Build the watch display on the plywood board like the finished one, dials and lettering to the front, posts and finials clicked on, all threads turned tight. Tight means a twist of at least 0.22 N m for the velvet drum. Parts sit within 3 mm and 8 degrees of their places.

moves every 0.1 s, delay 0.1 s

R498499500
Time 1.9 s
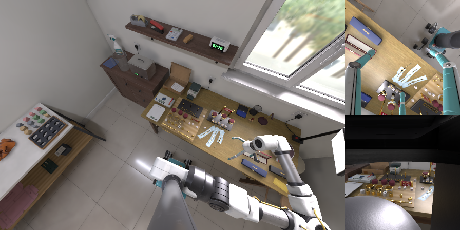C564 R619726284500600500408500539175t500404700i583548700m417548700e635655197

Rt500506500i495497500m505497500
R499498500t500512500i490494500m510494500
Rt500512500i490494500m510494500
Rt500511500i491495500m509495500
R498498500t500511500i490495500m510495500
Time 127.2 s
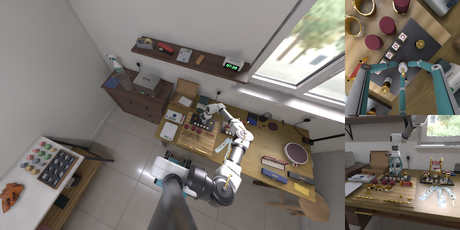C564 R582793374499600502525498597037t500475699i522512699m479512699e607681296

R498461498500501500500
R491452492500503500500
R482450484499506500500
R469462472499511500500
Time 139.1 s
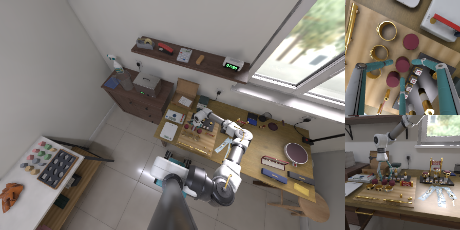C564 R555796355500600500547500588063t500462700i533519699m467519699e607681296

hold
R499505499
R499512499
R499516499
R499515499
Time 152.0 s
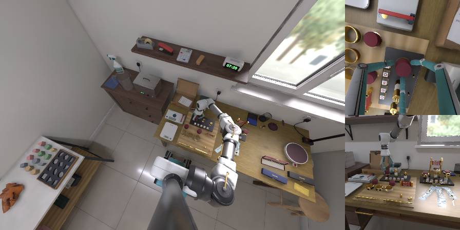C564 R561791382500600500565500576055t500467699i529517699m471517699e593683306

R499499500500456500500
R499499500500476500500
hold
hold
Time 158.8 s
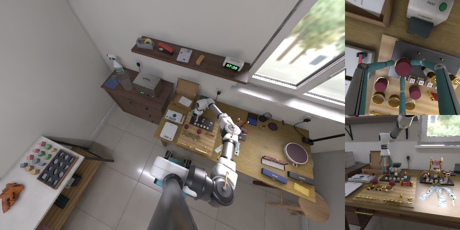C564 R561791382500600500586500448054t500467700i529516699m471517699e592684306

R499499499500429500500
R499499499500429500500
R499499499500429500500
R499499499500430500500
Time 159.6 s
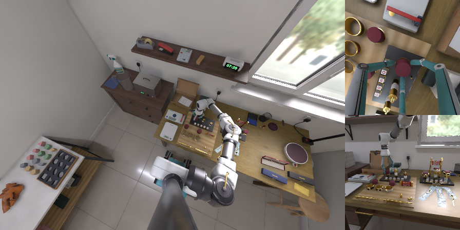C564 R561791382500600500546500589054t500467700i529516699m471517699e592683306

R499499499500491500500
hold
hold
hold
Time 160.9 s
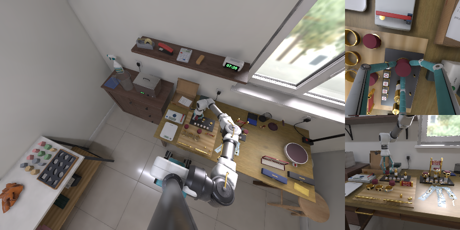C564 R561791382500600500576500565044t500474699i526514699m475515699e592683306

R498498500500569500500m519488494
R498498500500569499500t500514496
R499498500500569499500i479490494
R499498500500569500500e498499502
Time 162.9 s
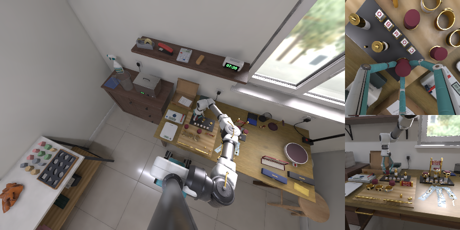C564 R562792382500600500402500519043t500474699i525514699m475514699e592685305

R498497499500566500500
R498498499500547500500
R498498500500526500500
hold
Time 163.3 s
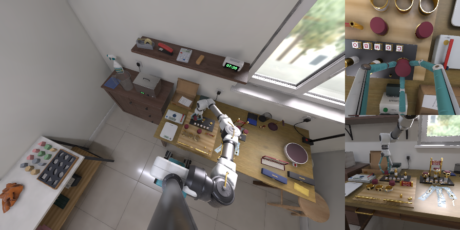C564 R561792382500600500436500576043t500474699i525514699m475514699e592686305

hold
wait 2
Rt500507498i489496497m510495497
R499497500500499499500t500500501i500500501m500500501
R499497500500497499500t500499500i501501500m499500500
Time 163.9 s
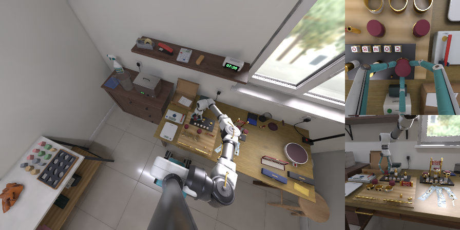C564 R561792382500600500439500580044t500473699i525514699m475514699e592686305

R499498500500492500500t500499500i501501500m499501500
R499499500500474500500t500499499i501501499m498501499
R499499500500455500500t500498500i502501500m498502500
R499499500500440500500t500497500i503502500m497502500
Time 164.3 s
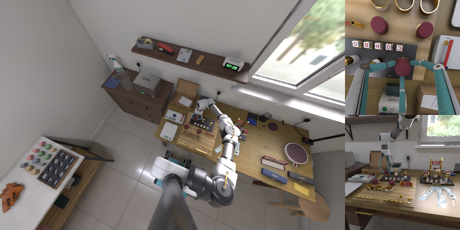C564 R561792382500600500431500573048t500471699i527516700m473515699e592686305

R499499500500434500500t500497500i502501500m499501500
R499499500500432500500t500497500
R499499500500431500500m500501500
R498499500500431500500
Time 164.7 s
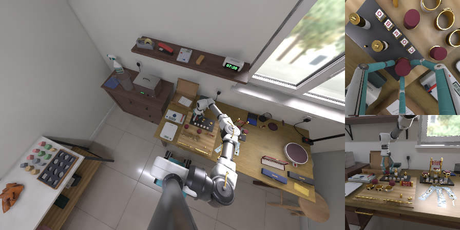C564 R561792383500600500400500499054t500467699i529517699m471516699e592685306

R498498500501431500500
R498498499501431500500
R499498499500431500500
R498499499500431500500
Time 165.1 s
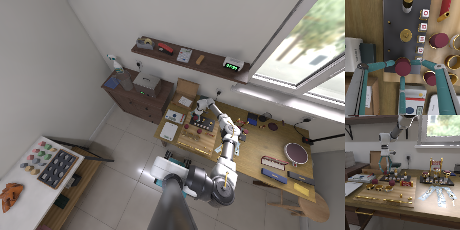C564 R561792383500600500432500427054t500467699i529517699m471517699e592685306

R498499500500431500500
R498499499500431500500
R498499499500432500500
R498499498500432500500
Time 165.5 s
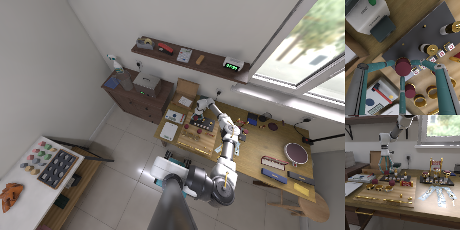C564 R561792383500600500506500400054t500467699i529517699m471517699e591684306

R498499498500431500500
R499498498500431500500
R499498498500431500500
R499499499500431500500
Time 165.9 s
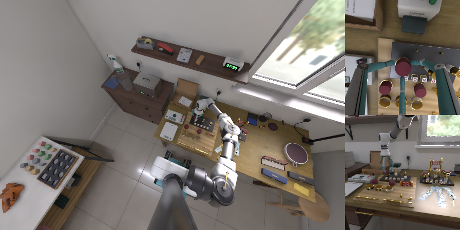C564 R561792382500600500576499435054t500467699i529517699m471517699e592684306

R498499499500431500500
R499499498500431500500
R499499498500432500500
R500499498500432500500
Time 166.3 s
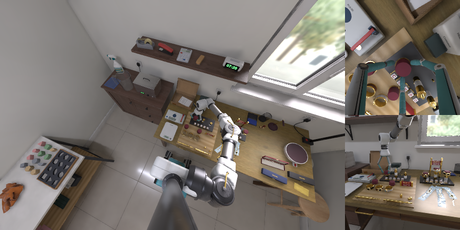C564 R561792382501600500599500510054t500467699i529517699m471517699e592683306

R500499499500435500500
R499498499500453500500
hold
hold
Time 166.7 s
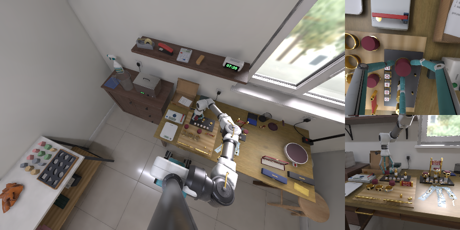C564 R561792382500600500571500570054t500467699i529517699m471517699e592683306

R499499500500498500500
hold
hold
hold
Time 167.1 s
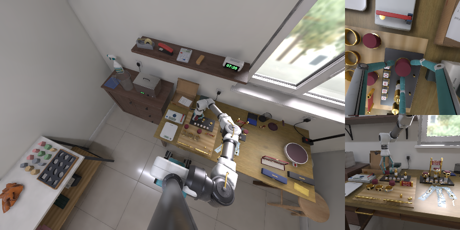C564 R561792382500600500569500573054t500467699i529517699m471517699e592683306

Rt500505500i496498500m504498500
hold
R499499499500501500500t500505500i496497500m504498500
R499498499500502500500t500505500i496497500m504497500
R499499499500513500500t500501500i501500500m499500500
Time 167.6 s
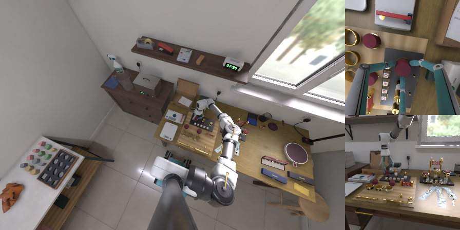C564 R561792382500600500569500572047t500472699i526515700m474515700e592683306

R498500499500531500500t500507498i489494497m510494497
R498501500500548500500t500516495i478489493m520487493
R498502500500557500500t500522493i470484489m528483490
R498502500500560500500i471485490m528483490
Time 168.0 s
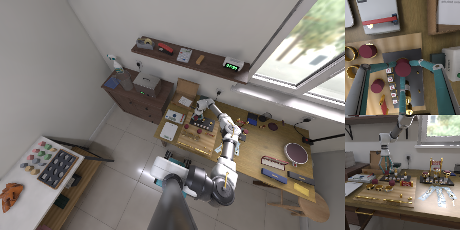C564 R561792382500600500591500542043t500474699i525514699m475515699e592683306

R499502500500561500500
R499502500500561500500t500519494
R499502500500562500500i471485490
R499501500500562500500
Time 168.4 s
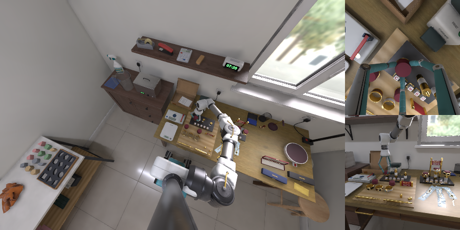C564 R561792383500600500596500473042t500475698i525514699m475515699e592684306

R499501500500562500500
R499501499500561500500
R499501499500561500500i471486490
R499501499500561500500
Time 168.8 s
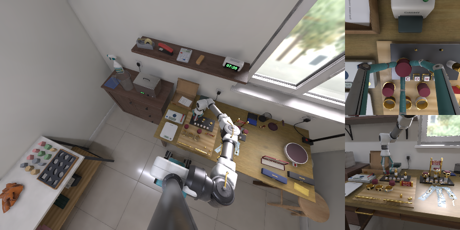C564 R561792383500600500554500416042t500475698i525514699m475515699e591685306

R499501499499561500500
R499501499499561500500
R499501499500562500500
R499501499500562500500t500519495i470487490
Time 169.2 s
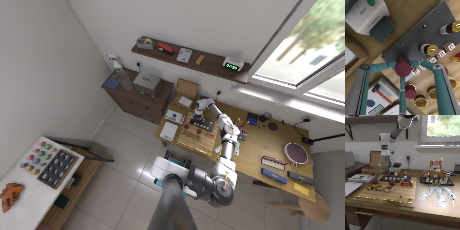C564 R561792383500600500486500401042t500475698i525514699m475515699e591685306

R499501498500560500500
R498501498500551500500
R498501499500539500500
R498501499500531500500
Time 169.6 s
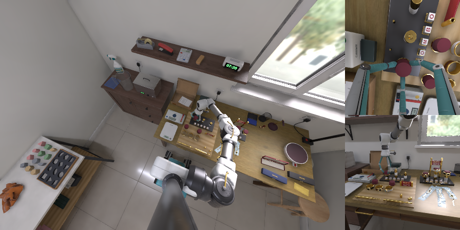C564 R562792383500600500428500431042t500475698i525514699m476515699e591686306

R498501499500527500500i469489490
R498501499500526500500
R498501499500525500500
R498501499500521500500i468491490
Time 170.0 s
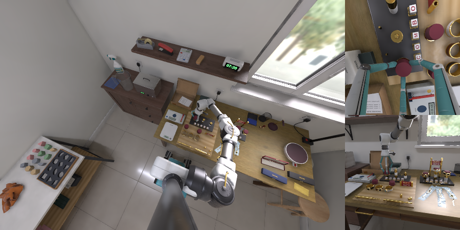C564 R562792383500600500410500457042t500475698i526513699m477516699e591686306

R499499499500497500500
Ri466493490m524480491
hold
hold
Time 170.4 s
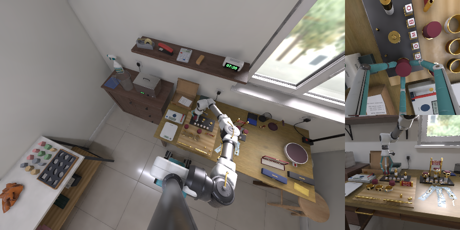C564 R562792383500600500409500459042t500475698i525515699m476515699e591686305

R498499500i468489490m527482490
hold
R498499500500505500500
R498499500500510500500
R498499500500514500500
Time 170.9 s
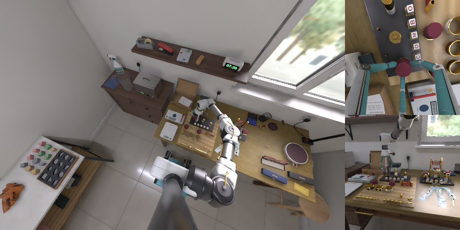C564 R562792383500600500409500458042t500475698i525515699m475515699e591686305

R498499499500514499500t500518495i467491490m527482490
R498499499500510499500
Ri466493490m525480490
R499499499500503500500
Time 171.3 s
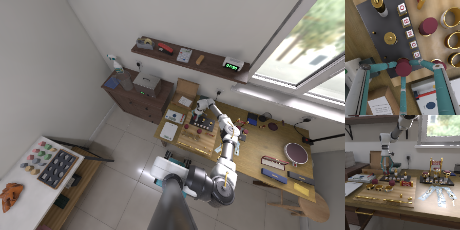C564 R562792383500600500404500471042t500475698i526513699m477516699e591686305

Ri465494489
hold
hold
Rt500509498i483496496m513489496
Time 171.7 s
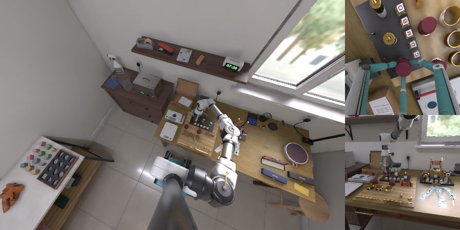C564 R562792383500600500404500473042t500475698i526513699m477516699e591686305

Rt500499500i500500501m500500501
Ri501501500m499500500
Rt500499500i501501500m498501500
Rt500499500i501502500
Rt500498500i501502500m498501500
Rt500489500i506505500m493503500
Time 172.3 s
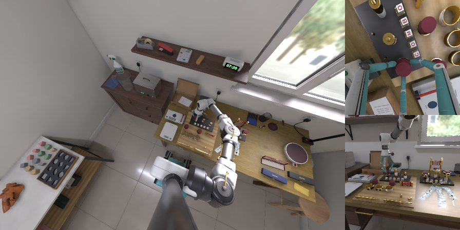C564 R562792383500600500403500474048t500472698i529514700m475518699e592686305

Rt500490501i505504500m493502500
Rm494501500
Rt500498501
Rt500499500i500501500
hold
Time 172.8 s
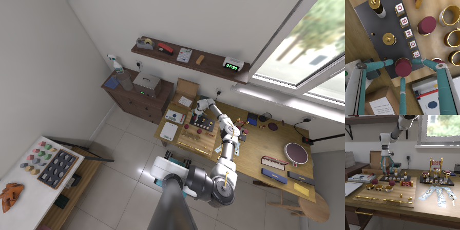C564 R562792383500600500403500474065t500461699i533519699m467520699e592686305

Rm499500500
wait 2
R498489499
R497479496500497500500
R493469484500487500500
R489467470500474500500
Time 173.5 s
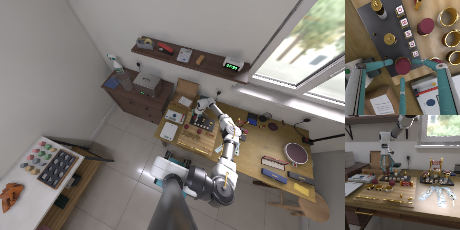C564 R561788382500600500404500472065t500461699i533519699m467520699e593685305

R486474461500457500500
R485485457500445500500
R484497456499439500500
R483507453499438500500
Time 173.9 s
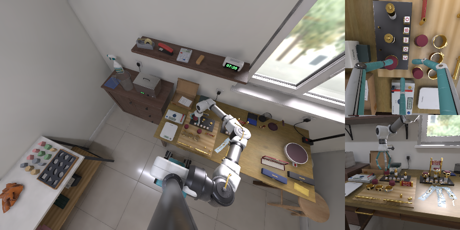C564 R557781370500600501429501429065t500461699i533519699m467520699e603679300

R481516448499442500500
R479524442499446500500
R478529439500449500500
R478530441500452500500e508508488
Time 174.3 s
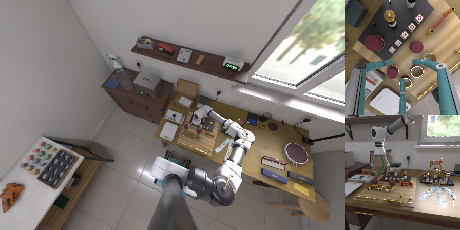C564 R551787352500600500490500401065t500461699i533519699m467520699e609680295

R482529452500462500500e504508492
R487527465499473500500
R492519480499485500500
hold
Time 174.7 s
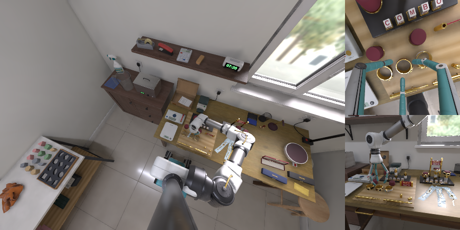C564 R546797337500600500532500405065t500461699i533519699m466520699e611683292

hold
hold
R500499500500500500500
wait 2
R499505500
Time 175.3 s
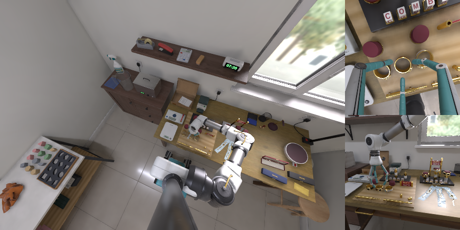C564 R545798336500600500536500407065t500461699i533519699m466520699e610684292

R499511500
R499516499
R499515499
R499511499
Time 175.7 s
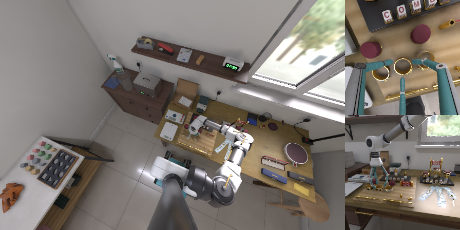C564 R545801336500600500536500407065t500461699i533519699m466520699e609686292

hold
hold
hold
hold
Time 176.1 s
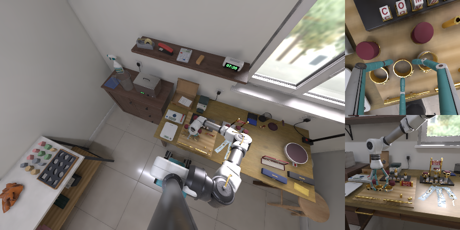C564 R545804336500600500536500407065t500461699i533519699m466520699e609688292

Rt500505500i496498500m504497500
hold
Rt500505500i496498500
Rt500505500i496497500m504498500
Rt500505500i496497500m504498500
Rt500499500i499500500m504498500
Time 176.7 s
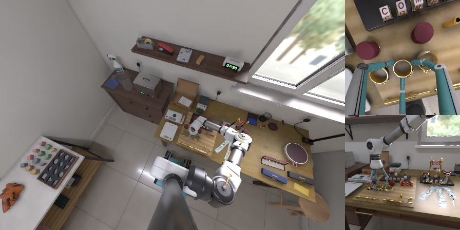C564 R545804336500600500536500407054t500468699i529517700m471517699e609688292

Rt500503499i495497499m504497499
Rt500508498i489494497m509494497
Rt500513497i485491496m514492496
hold
